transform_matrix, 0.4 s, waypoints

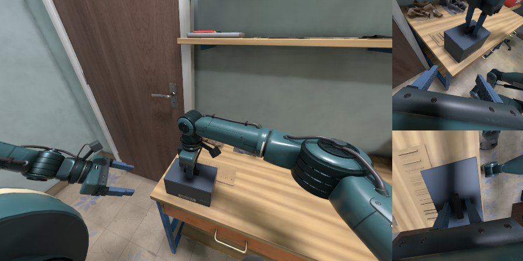R 430 162 891, 0 -1 -100, -100 -4 0, 35. L 309 341 910, 51 -57 -65, -75 -66 -1, 90. Base. Head 20 34. Camera 112 30 1308, 77 28 -57, 34 -94 0
right matrix: 0.036 -0.999 0.001 0.430 -0.999 -0.036 -0.006 0.162 0.006 -0.001 -1.000 0.891; gripper: 0.035
left matrix: 0.420 -0.752 0.508 0.309 -0.490 -0.659 -0.570 0.341 0.764 -0.010 -0.645 0.910; gripper: 0.090
base: 0.000 0.000 0.000
head: 0.351 0.600

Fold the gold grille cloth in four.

right matrix: 0.019 -1.000 0.001 0.429 -1.000 -0.019 -0.006 0.156 0.006 -0.001 -1.000 0.921
